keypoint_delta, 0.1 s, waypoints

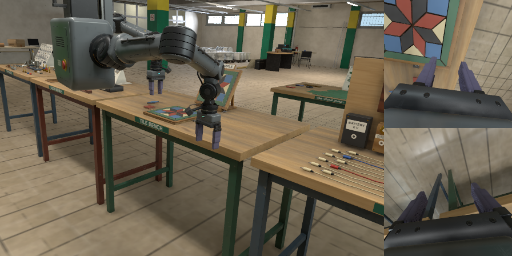R 79 405 1118, 0 100 0, -59 0 81, 94. L -190 317 1654, 0 100 0, -70 0 -72, 48. Base. Camera 460, 1 30 95, 100 -5 0

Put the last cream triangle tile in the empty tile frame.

done
